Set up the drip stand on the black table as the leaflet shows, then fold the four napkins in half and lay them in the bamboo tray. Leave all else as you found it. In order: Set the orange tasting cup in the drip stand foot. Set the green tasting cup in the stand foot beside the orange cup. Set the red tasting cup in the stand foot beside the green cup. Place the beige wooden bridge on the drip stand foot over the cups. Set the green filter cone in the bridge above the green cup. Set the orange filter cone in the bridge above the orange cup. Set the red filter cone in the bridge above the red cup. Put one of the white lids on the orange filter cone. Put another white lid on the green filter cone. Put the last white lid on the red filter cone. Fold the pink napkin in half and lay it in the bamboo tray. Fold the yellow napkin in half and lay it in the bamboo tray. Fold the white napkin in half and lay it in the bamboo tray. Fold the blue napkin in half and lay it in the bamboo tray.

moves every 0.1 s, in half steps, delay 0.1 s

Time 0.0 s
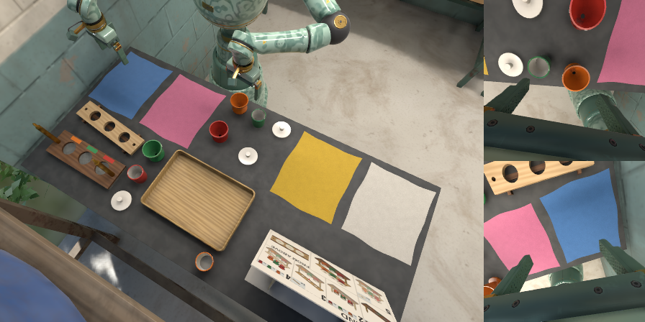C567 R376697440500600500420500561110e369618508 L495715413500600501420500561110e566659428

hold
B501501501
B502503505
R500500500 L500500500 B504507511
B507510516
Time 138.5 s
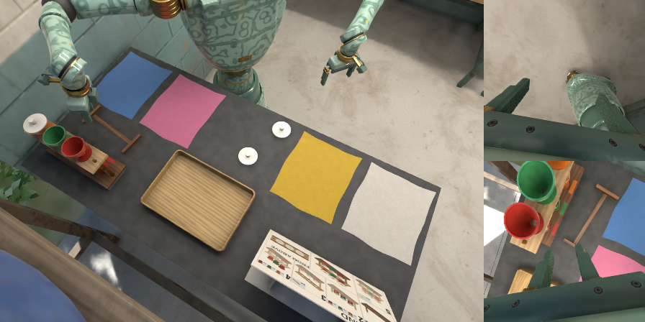C567 R375693372477597497489500599036e356647438 L590740444500600501407500464110e619674510

R592524490502508490500
R592526488502508490500
R592526490500508490500
R590526490500508490500
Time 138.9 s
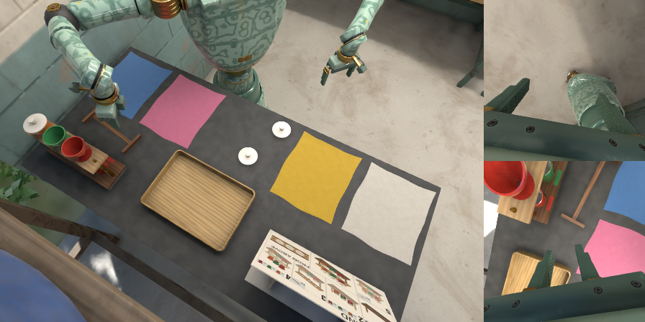C567 R396699369483599499495500600036e360651426 L590740444500600501407500464110e619674510

R590526492502508490500
R592526490502508492500
R592524492500508492500e532510447
R592524494500506492500e536512449
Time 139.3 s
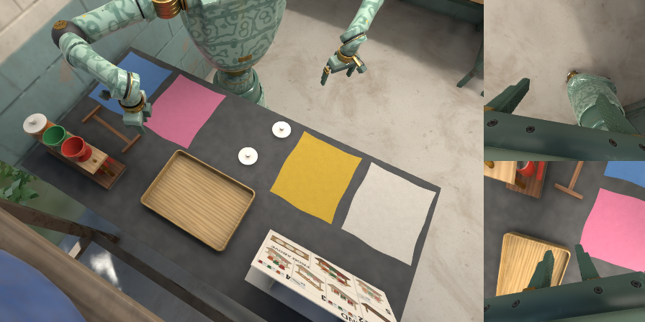C567 R416705367489599501502500600036e367654414 L590740444500600501407500464110e619673510

R590520494500504494500
R592522494500506496500
R592520492498506496500
R590520494498504496500
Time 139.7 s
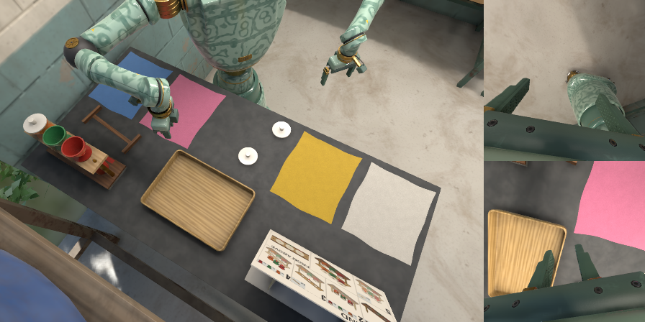C567 R437710365492600501506500600036e378659401 L590740444500600501407500464110e619673510

R592520496500504494500
R592522496500504494500
R590524496500504496500
R590526496498506496500
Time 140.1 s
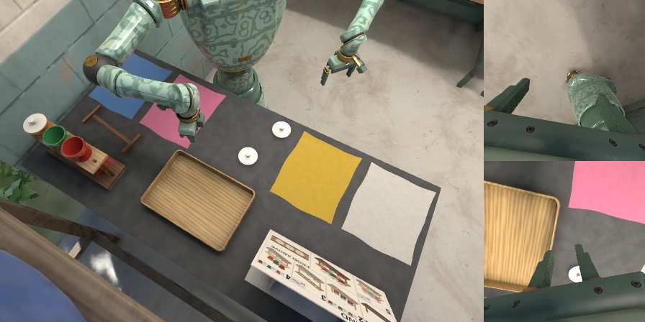C567 R457715364495600501509499600036e392664391 L590740444500600501407500464110e619673510

R590526496498506494500
R588530497500504494500
R586534499500504496500
R586538499498504496500
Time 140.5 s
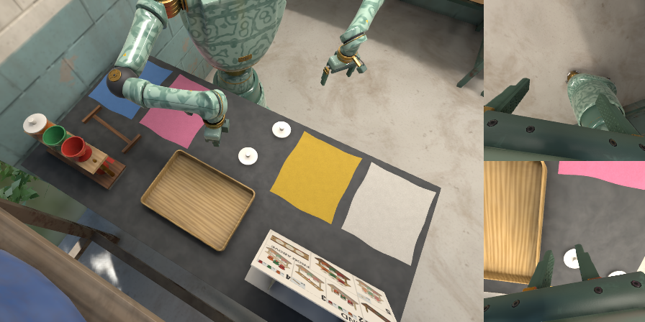C567 R477722364498600501513499599036e409670385 L590740444500600501407500464110e619673510

R582542499498504496503
R574552501
R566558501
R550550502
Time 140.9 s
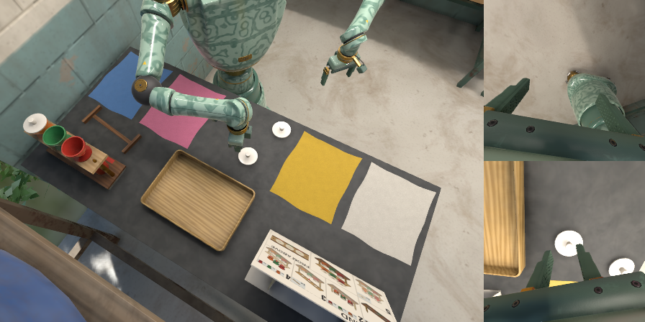C567 R494734364499600501515499599039e425677384 L590740444500600501407500464110e619673510

R532536501e530514503
R516520501e514504501
R504506500e502500500
hold
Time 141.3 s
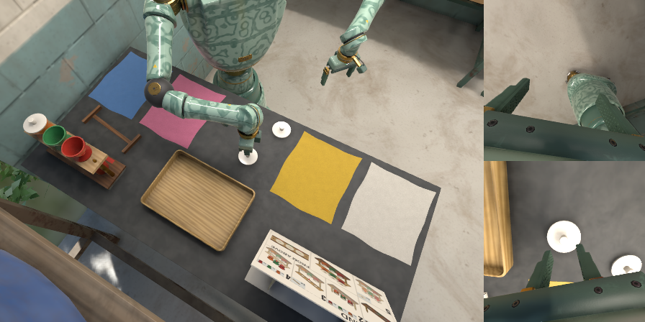C567 R499739364500600500515500599039e430679384 L590740444500600501407500464110e619673510

hold
hold
hold
R498506500
R498516500
